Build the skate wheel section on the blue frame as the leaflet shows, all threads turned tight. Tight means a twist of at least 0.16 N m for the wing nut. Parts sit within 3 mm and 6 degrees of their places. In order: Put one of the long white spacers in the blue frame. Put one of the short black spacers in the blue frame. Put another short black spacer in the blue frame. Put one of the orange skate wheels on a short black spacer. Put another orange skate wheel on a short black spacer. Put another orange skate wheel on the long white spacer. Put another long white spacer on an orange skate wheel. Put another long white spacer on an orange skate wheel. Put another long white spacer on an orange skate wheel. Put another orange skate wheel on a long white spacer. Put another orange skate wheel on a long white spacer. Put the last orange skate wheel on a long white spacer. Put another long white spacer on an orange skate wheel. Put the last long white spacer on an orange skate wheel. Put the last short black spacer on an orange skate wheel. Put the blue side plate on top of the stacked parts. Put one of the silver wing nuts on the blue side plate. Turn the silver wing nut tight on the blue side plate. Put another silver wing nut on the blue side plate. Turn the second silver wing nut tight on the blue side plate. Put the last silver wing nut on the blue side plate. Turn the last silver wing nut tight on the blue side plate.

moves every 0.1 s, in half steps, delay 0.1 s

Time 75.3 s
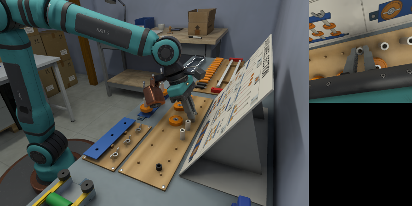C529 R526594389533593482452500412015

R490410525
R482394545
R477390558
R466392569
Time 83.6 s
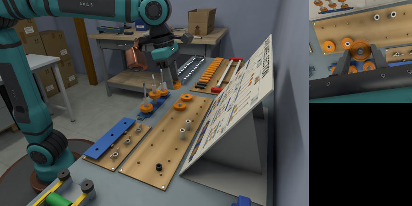C529 R511569400519598491459500409046

R469464632
R466482636
R467494634
R467502626
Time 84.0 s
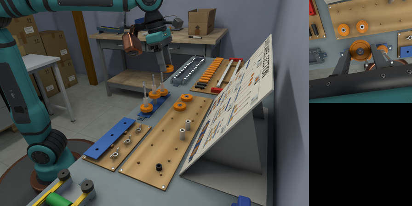C529 R507562423519598491459499409046

R473512600
R480520571
R489516539
R492510517
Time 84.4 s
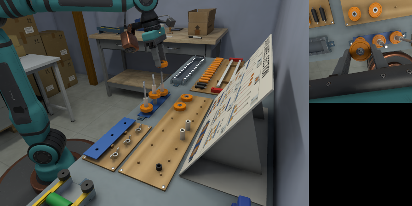C529 R503564439519598491459500409046

R496502506
hold
hold
R498500500
R498506500
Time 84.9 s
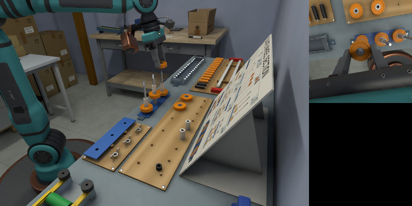C529 R502565440519598491459500409046

R498512500
R498518498
R498524498
R498534500
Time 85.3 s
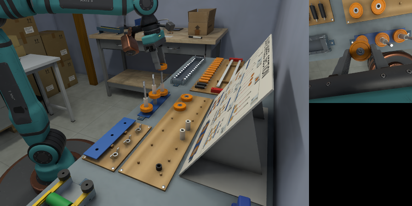C529 R503566441519598491459500409046

R498552500
R498568500
R498568500
R498556500
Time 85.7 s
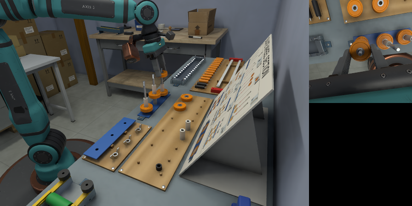C529 R503574440519598491459500409046

R498536500
R498520500500500500511
R498508500
hold
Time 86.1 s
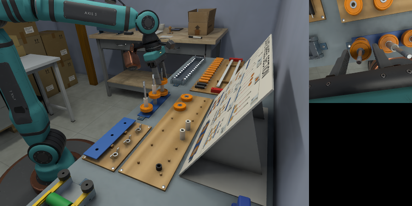C529 R503582440519598491459500409057

hold
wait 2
R496478500
R496454500
R498418498500504500500
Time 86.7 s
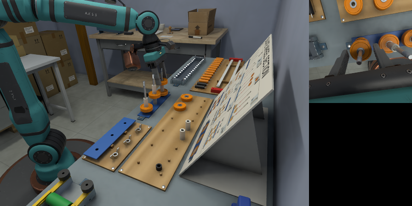C529 R503583440519598491459500409057

R501396492500510500503
R508404481500530500500
R515428467500550500500
R522470456500570500500
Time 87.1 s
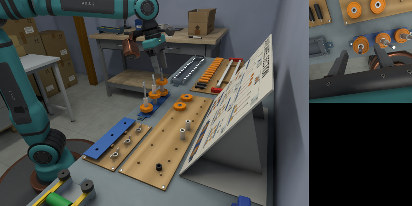C529 R503568439518598490454500411060

R526504450500582500500
R529528446500588500500
R527540446500588498500
R527546444498588498500
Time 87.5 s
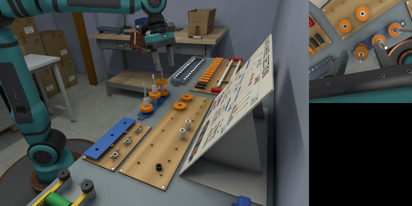C529 R507566432512598484421500438060

R527546444498588498500
R527548444500590500500
R529548444500590500500
R527550446500590500500
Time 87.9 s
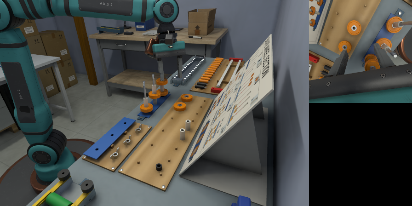C529 R512574423504598479401500484060

R527552446500586500500
R520552456500572500500
R515550465500554500500
R508534481
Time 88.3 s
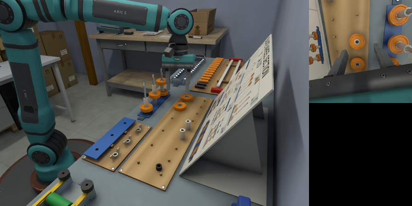C529 R516582415494598480404500527060

R503518490500514498500
R498504496
hold
R496498500500500500500
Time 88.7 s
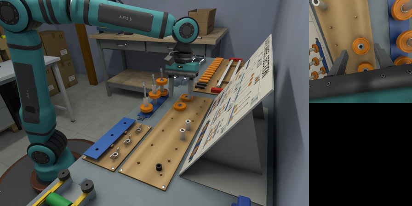C529 R518588412491598482410500544060

R498498500
R498506500
R498522500
R498540498
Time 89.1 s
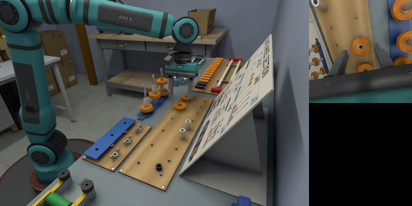C529 R518588412491598482410500545060

R498550498
R498546498
R498532500
R498518500
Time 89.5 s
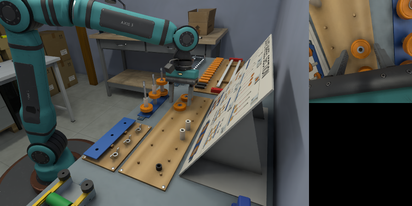C529 R518595412491598482410500545060

hold
hold
hold
R498498500500500500477
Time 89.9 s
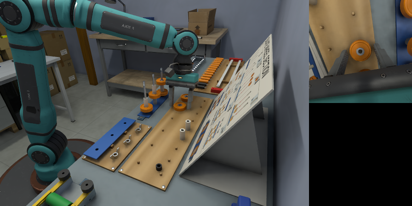C529 R518598412491598482410500545060

hold
hold
hold
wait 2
R496478500
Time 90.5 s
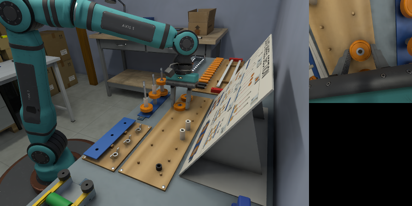C529 R518598412491598481410500545047

R494454499500498500500
R480418498500492500500
R464392497500486500500
R442378495500476500500
